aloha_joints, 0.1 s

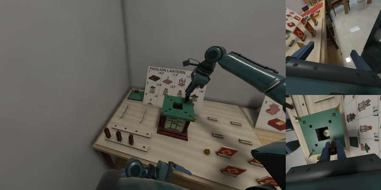R joints 70 68 -58 93 92 -92 -35, 484 -370 259, 14 22 -97, 86 -52 0, 18. L joints 13 7 -66 97 73 -58 77, 163 -194 58, -44 -81 -39, -60 58 -55, 110. Torso joints 429. Base. Camera 113 -22 590, 76 -20 -62, -26 -97 0
[0.231, 0.119, -1.144, 1.698, 1.275, -1.020, 1.349, 1.00, 1.224, 1.185, -1.008, 1.629, 1.604, -1.600, -0.615, 0.16, 0.429, 0.000, 0.000, 0.000]

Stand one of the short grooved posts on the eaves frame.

[0.231, 0.119, -1.144, 1.698, 1.275, -1.020, 1.349, 1.00, 1.216, 1.184, -1.011, 1.631, 1.601, -1.590, -0.614, 0.00, 0.429, 0.000, 0.000, 0.000]
